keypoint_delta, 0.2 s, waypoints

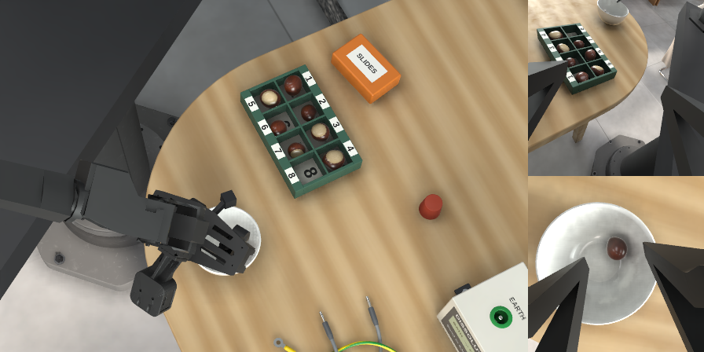R -17 1118 376, 40 89 21, 79 -22 -57, 39. L 81 993 795, -26 41 -87, -96 -6 26, 66. Camera 1199, 3 92 38, 100 -3 0

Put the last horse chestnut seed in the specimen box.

R498536515530497475498499470 L500500500499500500499500500
